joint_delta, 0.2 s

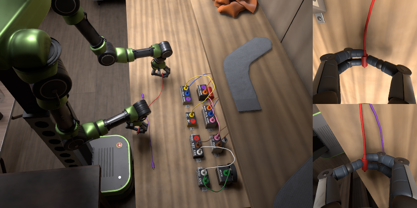R joints -24 -10 99 19 -111 42, 337 -83 30, 18 -4 -98, 95 -24 19, 5, tips 0 -12 126, 12 10 130, -12 11 130. L joints 11 12 74 -7 -110 -21, 516 307 30, 26 -6 -96, -96 12 -26, 4, tips 0 11 125, 12 -11 129, -12 -11 130. Torso joints 782. Base. Camera 373 -769 1284, 5 57 -82, 100 -10 0

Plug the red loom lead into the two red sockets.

R570459565548495473495t500515490i500485491m500485491 L470499522622569495496t500479483i500520487m500521486 B500500500
